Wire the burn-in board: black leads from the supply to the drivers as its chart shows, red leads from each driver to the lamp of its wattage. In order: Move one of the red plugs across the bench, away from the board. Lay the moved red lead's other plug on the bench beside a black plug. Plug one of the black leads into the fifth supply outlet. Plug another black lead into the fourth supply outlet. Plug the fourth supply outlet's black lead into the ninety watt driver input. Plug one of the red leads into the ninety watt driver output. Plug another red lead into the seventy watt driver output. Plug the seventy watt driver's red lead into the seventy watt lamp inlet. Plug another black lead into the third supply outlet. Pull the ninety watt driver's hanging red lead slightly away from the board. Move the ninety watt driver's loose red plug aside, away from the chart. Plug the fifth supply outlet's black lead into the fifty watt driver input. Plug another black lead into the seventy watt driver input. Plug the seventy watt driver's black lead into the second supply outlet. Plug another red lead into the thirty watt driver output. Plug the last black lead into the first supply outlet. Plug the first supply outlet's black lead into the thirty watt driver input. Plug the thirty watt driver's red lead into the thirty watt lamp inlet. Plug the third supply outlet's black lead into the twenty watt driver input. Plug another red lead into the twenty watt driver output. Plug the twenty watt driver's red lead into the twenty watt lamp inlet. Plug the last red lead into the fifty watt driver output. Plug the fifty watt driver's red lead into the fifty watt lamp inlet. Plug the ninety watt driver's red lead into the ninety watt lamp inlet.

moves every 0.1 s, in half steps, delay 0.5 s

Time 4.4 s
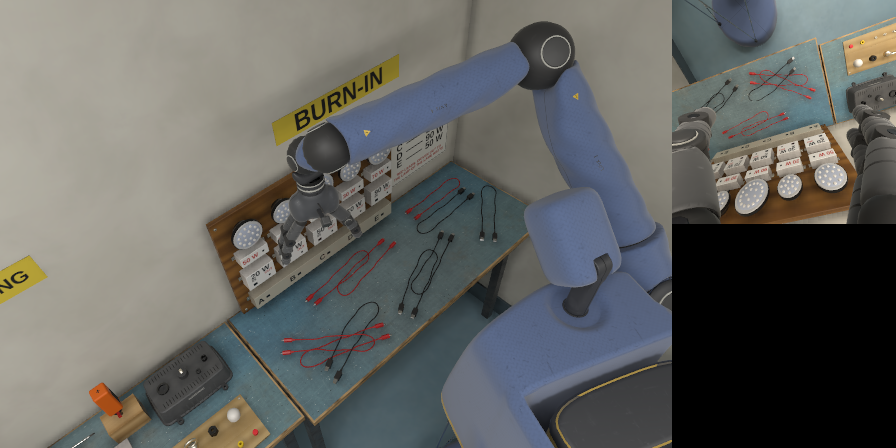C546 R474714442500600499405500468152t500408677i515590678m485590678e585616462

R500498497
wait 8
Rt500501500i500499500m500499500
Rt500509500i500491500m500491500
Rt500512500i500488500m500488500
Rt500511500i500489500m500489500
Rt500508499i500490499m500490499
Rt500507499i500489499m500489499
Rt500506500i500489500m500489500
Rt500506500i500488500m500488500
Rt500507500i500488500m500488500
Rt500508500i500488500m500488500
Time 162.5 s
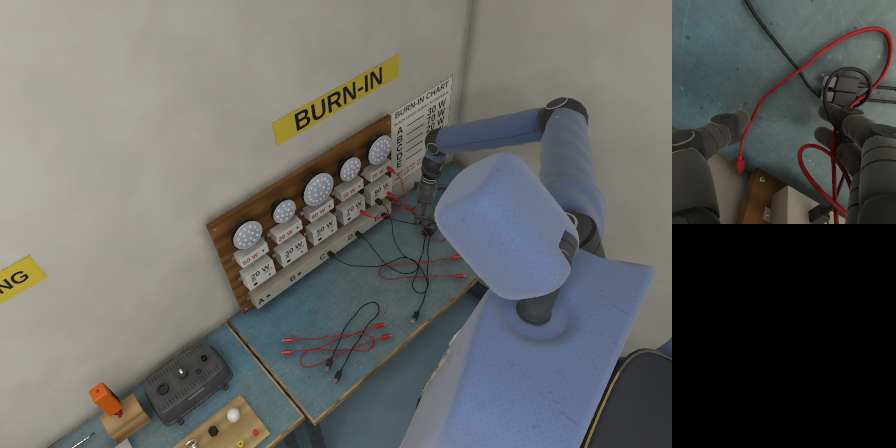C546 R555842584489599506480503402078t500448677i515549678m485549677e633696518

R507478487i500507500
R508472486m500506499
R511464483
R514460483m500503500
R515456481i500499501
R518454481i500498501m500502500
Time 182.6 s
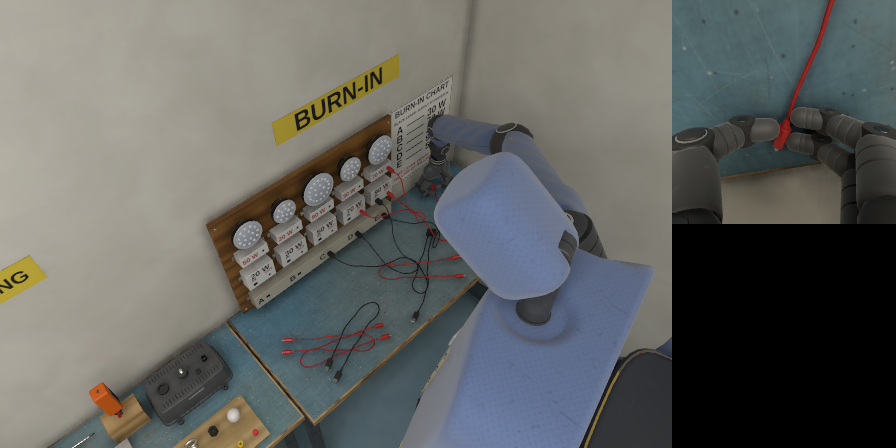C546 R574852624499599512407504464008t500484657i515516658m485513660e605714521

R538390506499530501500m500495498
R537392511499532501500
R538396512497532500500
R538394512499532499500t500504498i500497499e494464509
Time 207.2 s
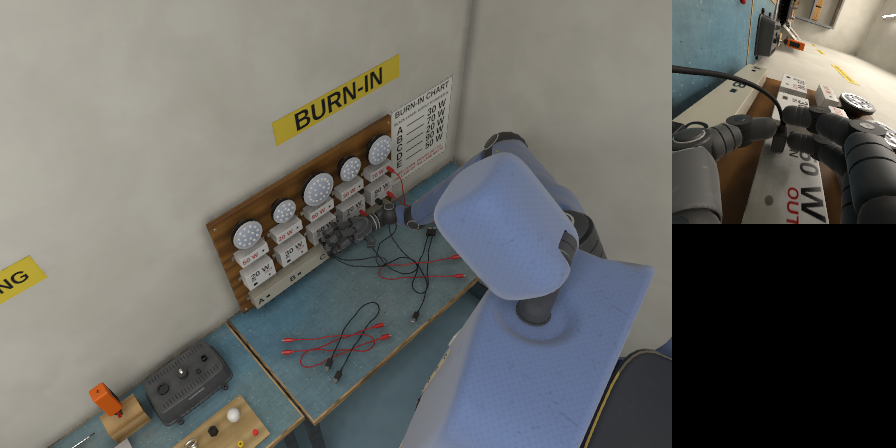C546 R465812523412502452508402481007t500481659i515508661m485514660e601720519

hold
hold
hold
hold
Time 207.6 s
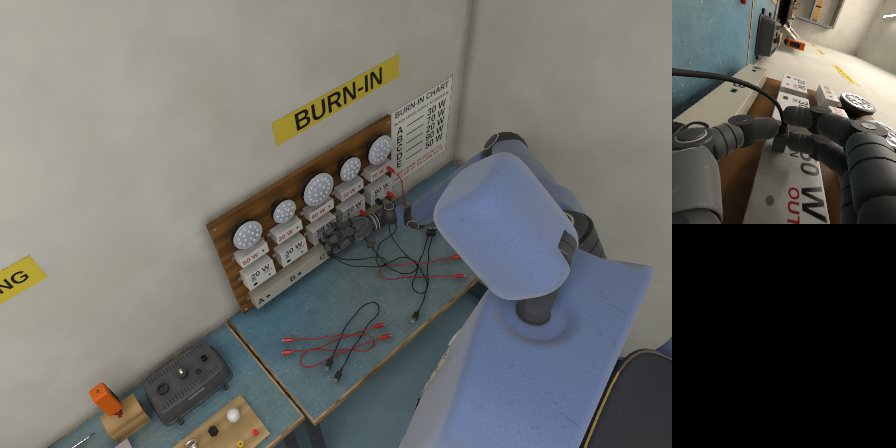C546 R465812523412502452508402481005t500483659i515508661m485513660e601720519

R499496499
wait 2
R497496500
R496496501t500509495i500492496m500493497
R494496506t500514492i500488493m500489494
R492494509500498500500t500515491i500488493m500488494
R489494509
R487494510
R486494512
Rm500487494
Ri500489494
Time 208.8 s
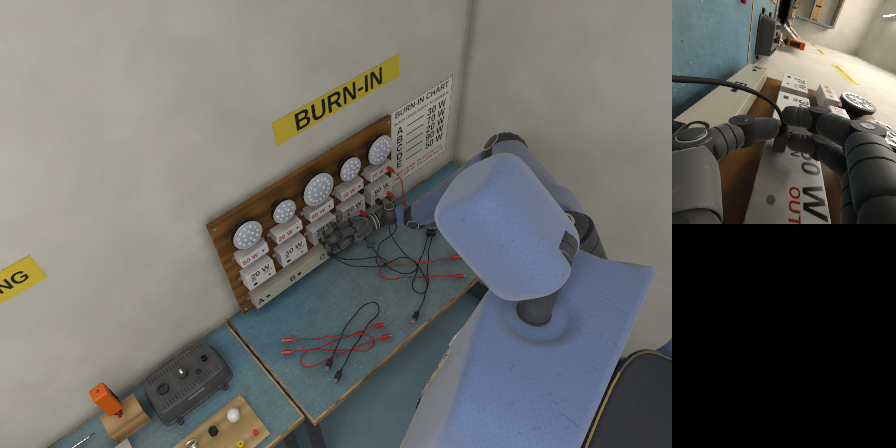C546 R465813523412502452508402481004t500483658i515505659m485514660e600721519

R494492506
R500492500
R501494496
R501494496
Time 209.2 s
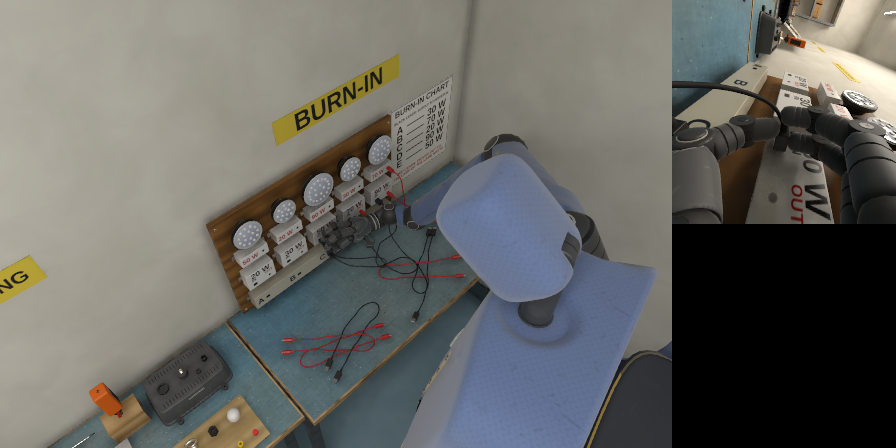C546 R465813523412502453507402482003t500484658i515505659m485514660e600722519

R501494496
hold
hold
hold
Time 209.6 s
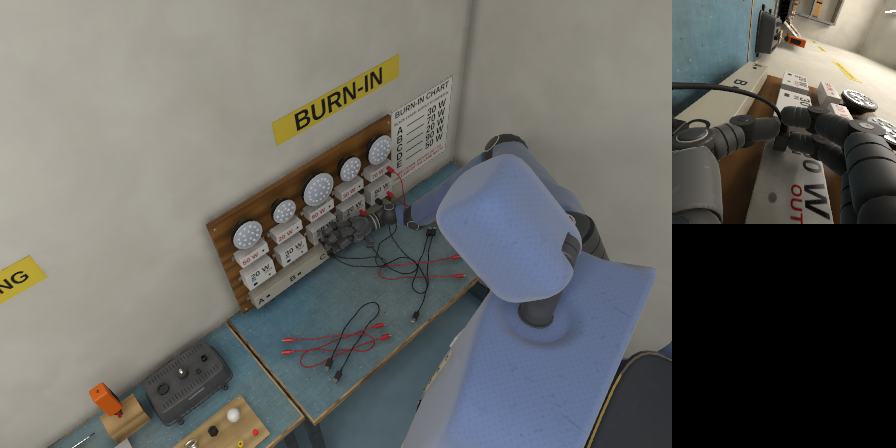C546 R465813523412502453508402482003t500484658i515505659m485514660e601721519

hold
Rt500513492i500492495m500489494
Rt500505497i500502498m500497497
Rt500495500i500514500m500506499
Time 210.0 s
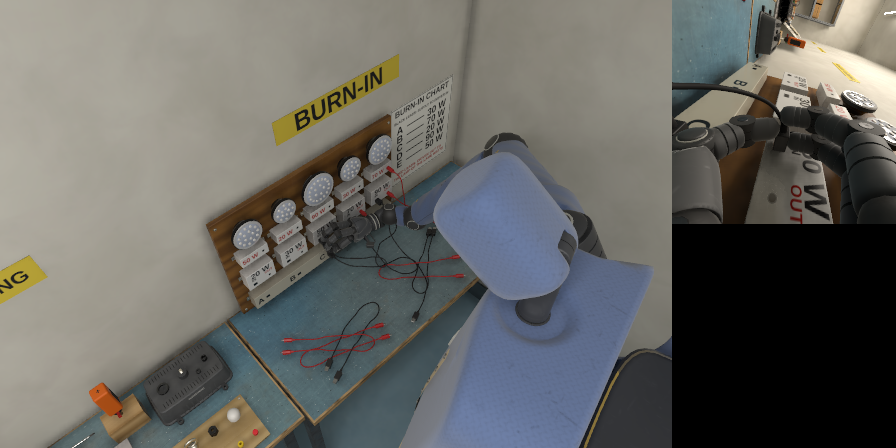C546 R465813523412502453508402482003t500484659i515505659m485514660e601721519

Rt500492502i500512500m500509500
Rt500491502i500516501m500510501
Rt500494500i500510501m500506501
Rt500498499i500505501m500502500
Rt500501499
Ri500499500
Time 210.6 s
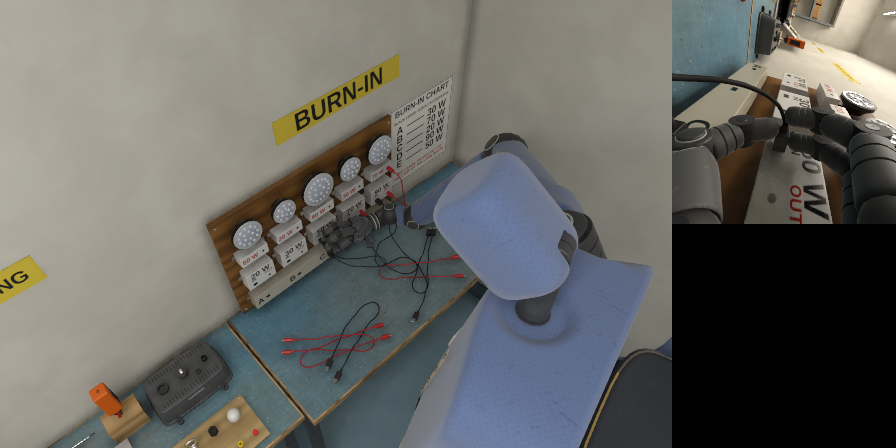C546 R465812523412502453508402481014t500480659i515515659m485518659e601721519

hold
R504494499
R510494501
R521494510
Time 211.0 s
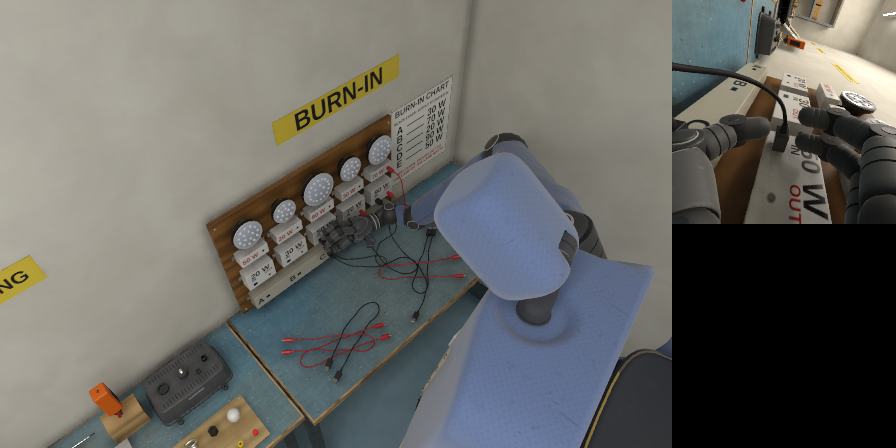C546 R465813523412502453508402481026t500475659i515524660m485523660e601721519

R534496516
R544494518
R547488506
R545480491503498497500
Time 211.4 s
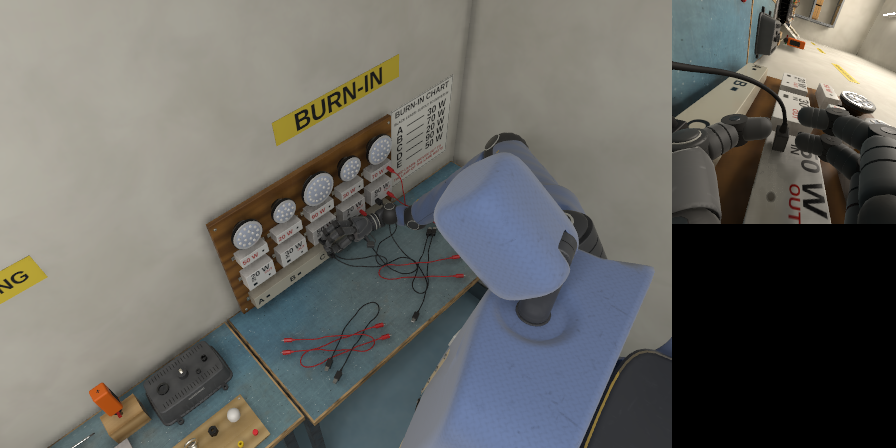C546 R466812524412502452508402481025t500476659i515523660m485523660e601721519

R545474474507500493500e537442514
R538472467513500487500e538420518
R528476471517498480500e541414515
R521482478519498477500e544418509
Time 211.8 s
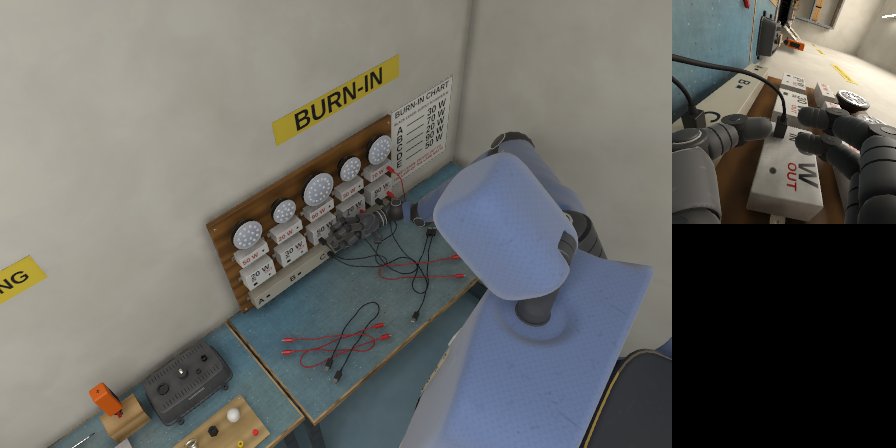C546 R475811527412502452508402481025t500476659i515523660m485523660e607720519

R518484481522498474500e545424505
R519486480526498470500e551430499
R518484478531498466500e556436493
R519480477532498461500e559450488
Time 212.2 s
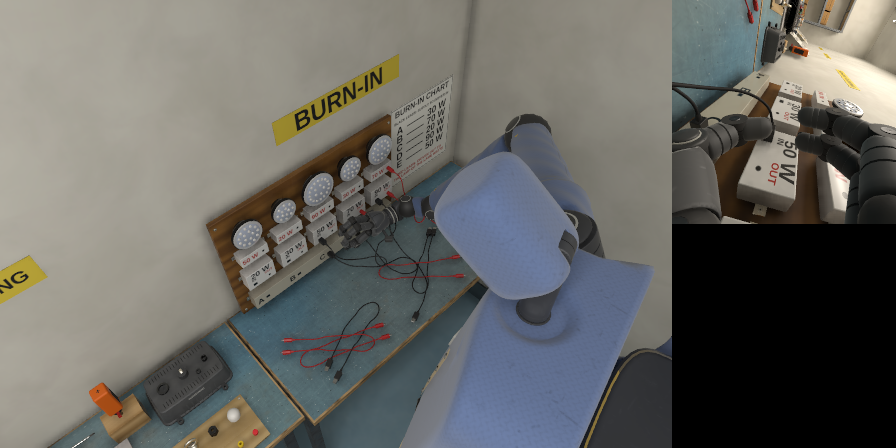C546 R482808522413513453500403474025t500476659i515523660m485523660e616704522

R521482476535498458500e546460489
R521482476536498457500e528464494
R519480477539498454500e508464500
R518478476540498453500
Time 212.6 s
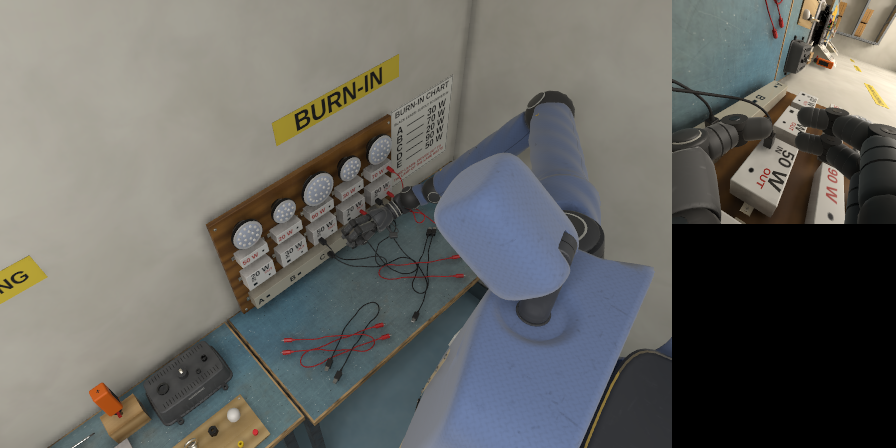C546 R485806518417537458482411458024t500476659i515523660m485523660e628689521

R518480476540498453500
R518480476539498451500
R518480476537498453500
R518480476537500456500e404468530
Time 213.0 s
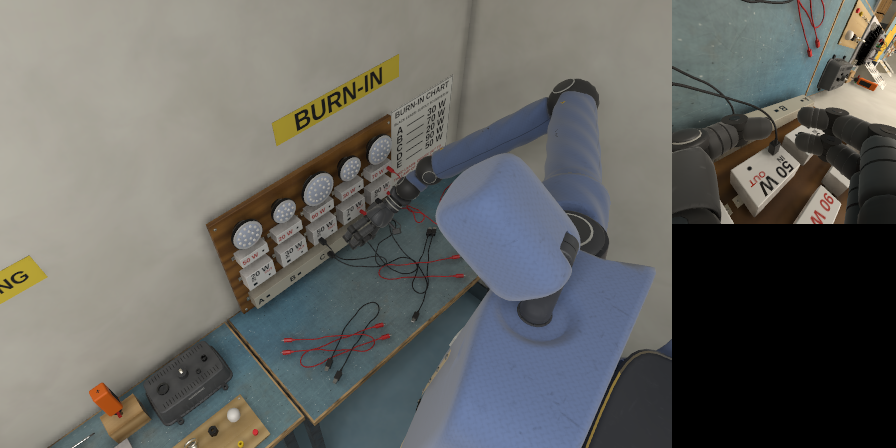C546 R490804514433568471459433438024t500476659i515523660m485523660e636681519

R517480477535500461500e396466527
R514482477529500467500
R512484479522500474500
R512486481517502480500
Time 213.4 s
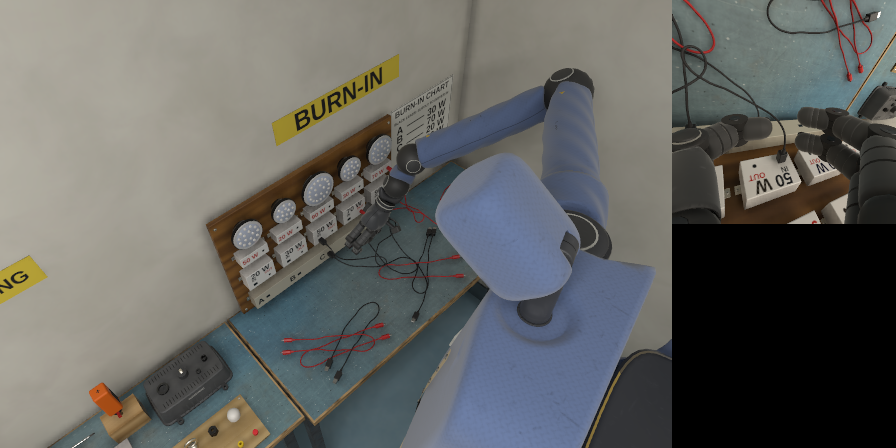C546 R495801510459591492443468424024t500476659i515523660m485523660e628675522

R508488486511502486500
R504492487507502490500
hold
hold
